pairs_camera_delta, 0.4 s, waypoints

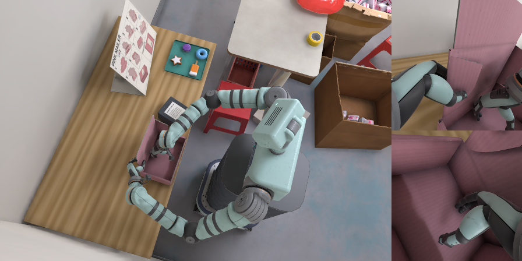R -170 123 1601, 28 33 90, -96 14 25, 62, tips 13 3 104, 18 78 105, 3 76 105. L -253 139 1467, 40 -41 82, 83 55 -13, 4, tips 13 -29 103, 17 -46 105, 3 -44 104. Base. Camera 2380, 8 -35 -93

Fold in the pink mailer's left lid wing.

R: position x=-2 y=+0 z=+2 rotation rx=+0.1 ry=+0.4 rz=-0.1 grip=+2 thumb thumb_x=+0 thumb_y=+0 thumb_z=+0 index index_x=-3 index_y=+2 index_z=+0 middle middle_x=+1 middle_y=+3 middle_z=-1 | L: position x=-2 y=+1 z=+2 rotation rx=-0.1 ry=+0.1 rz=+0.0 grip=-4 thumb thumb_x=-2 thumb_y=-12 thumb_z=-4 index index_x=-1 index_y=+11 index_z=-4 middle middle_x=+0 middle_y=+4 middle_z=-2 | base forward=+0 left=+0 turn_left=+0.0
